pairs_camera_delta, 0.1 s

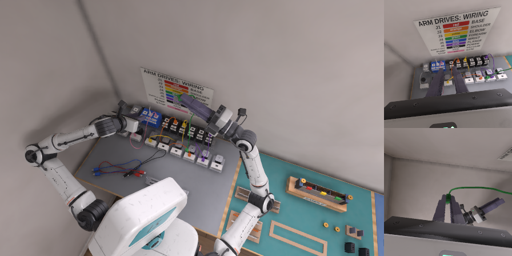R -28 -101 743, -82 -56 6, -21 40 89, 13. L -248 -53 1003, 23 -20 95, 94 31 -16, 27. Base. Camera 1274, 3 -51 -86

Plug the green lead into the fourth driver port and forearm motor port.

R: position x=+0 y=+0 z=+0 grip=-13 | L: position x=+0 y=+0 z=+0 | base forward=+0 left=+0 turn_left=+0.0
